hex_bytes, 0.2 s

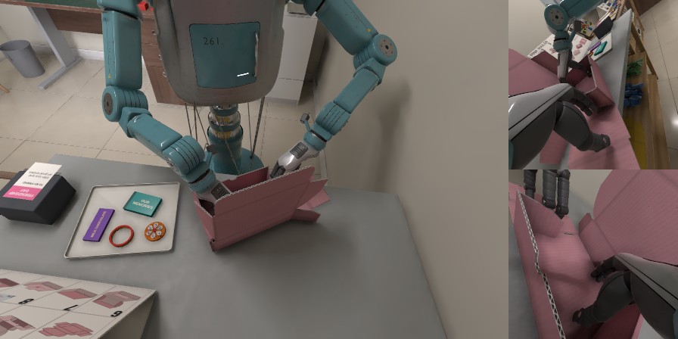R -38 576 300, 0 100 -1, 83 -1 -56, 72, tips 15 3 124, 21 91 126, 4 90 125. L 119 560 425, -6 100 -7, 80 9 59, 52, tips 15 -13 124, 21 -80 125, 4 -80 126. Base. Camera 1333, 4 77 63, 100 -5 0

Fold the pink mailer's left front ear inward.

80080080080080080039E80080080080080080080080080087770A80680399273974C800800800800800800800800800800800800
